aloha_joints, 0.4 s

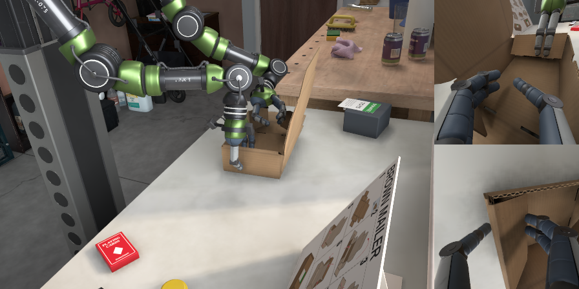R joints -25 20 67 -20 -95 -65, 535 -2 44, 1 32 -95, -1 95 32, 55, tips 0 -34 145, 12 37 146, -12 38 146. L joints 23 23 40 54 -105 -40, 562 192 70, 52 -81 -29, -85 -46 -25, 21, tips 0 20 145, 12 -19 146, -12 -19 146. Torso joints 735. Base. Camera 883 -858 607, -39 78 -49, 91 40 -8
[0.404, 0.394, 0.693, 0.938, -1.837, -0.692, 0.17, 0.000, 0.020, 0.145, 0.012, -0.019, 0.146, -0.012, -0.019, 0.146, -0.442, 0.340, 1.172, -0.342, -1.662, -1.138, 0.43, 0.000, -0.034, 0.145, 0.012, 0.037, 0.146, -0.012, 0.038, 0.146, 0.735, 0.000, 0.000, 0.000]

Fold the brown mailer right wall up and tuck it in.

[0.405, 0.405, 0.663, 0.944, -1.827, -0.715, 0.17, 0.000, 0.020, 0.145, 0.012, -0.019, 0.147, -0.012, -0.019, 0.146, -0.519, 0.435, 0.972, -0.507, -1.708, -1.045, 0.33, 0.000, -0.032, 0.144, 0.012, 0.033, 0.146, -0.012, 0.033, 0.146, 0.734, 0.000, 0.000, 0.000]
